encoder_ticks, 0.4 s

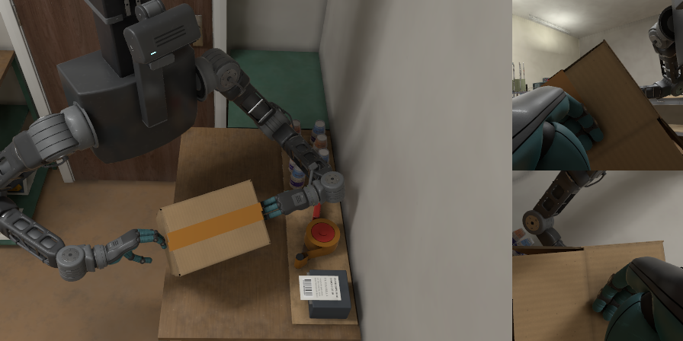R joints -39 40 7 133 117 -54 -105, 290 -139 147, 37 66 -66, -8 73 68, 52, tips 15 13 124, 21 81 125, 4 79 125, -12 81 122. L joints 5 34 -5 99 117 -98 -50, 353 193 161, -50 -58 -64, -20 80 -57, 51, tips 15 -13 124, 21 -80 125, 4 -79 125, -12 -81 121. Torso joints 427. Base. Camera 1047 -412 1398, -50 42 -76, 59 80 5
1602,2503,2125,3556,3383,1430,849,52,15,13,124,21,81,125,4,79,125,-12,81,122,2105,2440,1986,3179,3376,930,1479,51,15,-13,124,21,-80,125,4,-79,125,-12,-81,121,427,0,0,2048

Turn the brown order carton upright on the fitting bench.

1608,2599,2095,3550,3455,1456,1163,59,15,13,124,21,83,126,4,91,126,-12,82,122,2031,2465,1977,3186,3465,982,1764,59,15,-13,124,21,-81,125,4,-94,126,-12,-81,121,428,0,0,2048
